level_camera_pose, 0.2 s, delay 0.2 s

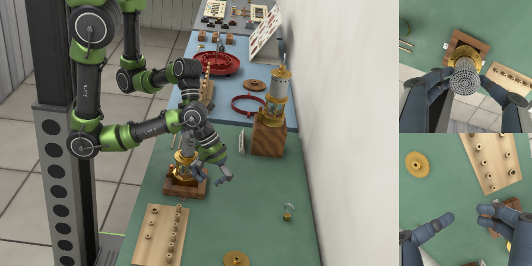R 99 880 1092, 0 100 0, -89 0 45, 34, tips 0 -26 130, 12 25 130, -12 25 131. L 28 842 1285, 1 100 0, 24 -1 -97, 39, tips 0 29 145, 12 -28 147, -12 -28 146. Base. Camera 1901, 4 54 84, 100 -8 0
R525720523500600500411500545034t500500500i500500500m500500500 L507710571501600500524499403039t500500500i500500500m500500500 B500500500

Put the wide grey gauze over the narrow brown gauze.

R525720523500600500411500545033i500499499 L507712571501600499524499403025t500493498i500508498m500505499
